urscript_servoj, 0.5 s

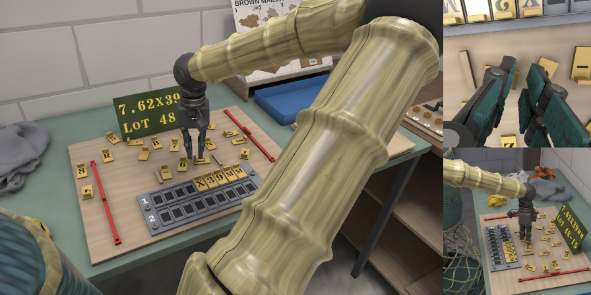R joints 133 28 45 111 -59 -61 44, 675 -88 77, 0 0 -100, -28 96 0, 16. Torso joints 498. Base. Camera -9 -295 632, 78 15 -61, 21 -98 2
servoj([2.3171, 0.4840, 0.7887, 1.9413, -1.0232, -1.0629, 0.7674])
rq_move(219)
set_torso([0.498])
set_base([0.000, 0.000, 0.0000])

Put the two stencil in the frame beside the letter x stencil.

servoj([2.1532, 0.5068, 0.9512, 1.7858, -1.1180, -1.1999, -0.2101])
set_torso([0.499])
set_base([0.000, 0.000, 0.0004])
